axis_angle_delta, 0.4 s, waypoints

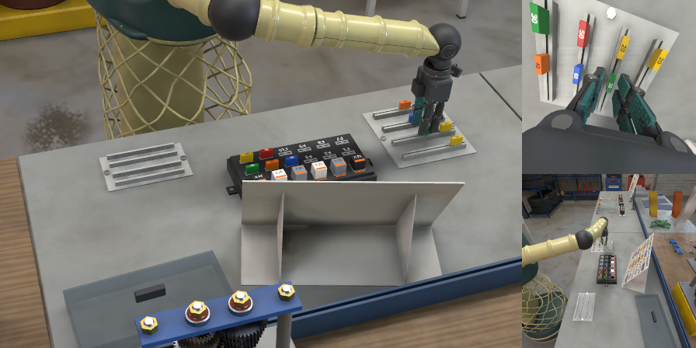R 791 248 55, -1 0 -100, 96 -27 -1, 24. Base. Camera 1934 -1038 1336, -62 43 -66, 56 83 2

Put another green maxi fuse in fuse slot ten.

position: 0.1 -0.1 -1.4; rotation: 0.55 -0.83 -0.09 0.6
base: 0.0 0.0 0.0
